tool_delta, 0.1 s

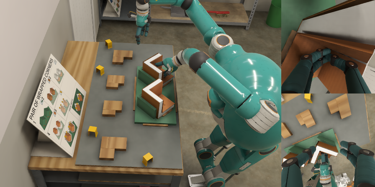R 41 966 1369, 0 100 0, 36 0 93, 63, tips 0 -41 146, 12 39 146, -12 40 147. L 128 1151 1298, -66 72 20, -69 -69 20, 0, tips 0 0 140, 12 -2 144, -12 -2 145. Base. Camera 1228, 3 71 70, 100 -4 0

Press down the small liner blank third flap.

R500500500500500500501t500500500i500500500m500500500 L505507507499504496500t500485491i500513493m500513493 B500500500
